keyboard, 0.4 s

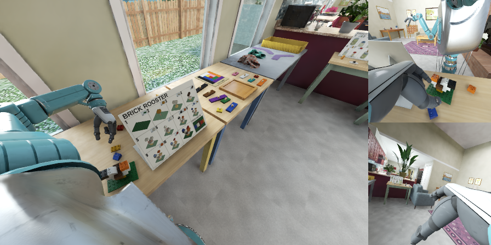R 601 271 76, 41 71 58, 87 -50 1, 96, tips 15 -12 123, 21 106 124, 4 106 125. L -342 427 314, -16 77 -62, -97 0 26, 29, tips 15 -17 124, 15 -77 126, 7 -44 74. Base. Head 36 46. Camera 585, 0 72 69, 100 0 0

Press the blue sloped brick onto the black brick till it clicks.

L> a4 f43 s3
